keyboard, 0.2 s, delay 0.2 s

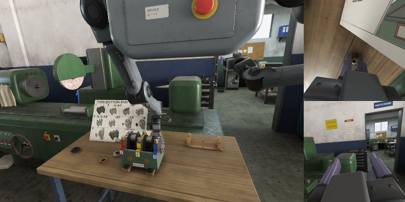R 430 37 901, 12 -19 97, 98 -10 -14, 80. L 6 555 981, -1 100 0, 4 0 100, 16. Base. Camera 1370, -1 28 96, 100 5 0

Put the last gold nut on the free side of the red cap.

L> r19 s1 x16
